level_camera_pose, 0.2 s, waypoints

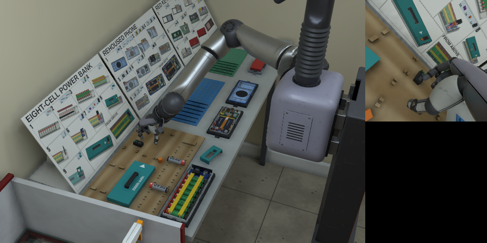R -132 1011 1219, 1 100 0, -87 1 49, 28, tips 13 11 104, 13 67 105, 5 37 62, -8 34 55. Base. Camera 1065, -1 61 79, 100 1 0
R467753555501600500413501549028t500500500i500500500m500500500r500500500 B500500500

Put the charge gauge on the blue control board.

R457758563500600500414500551028m500499499 B501500500
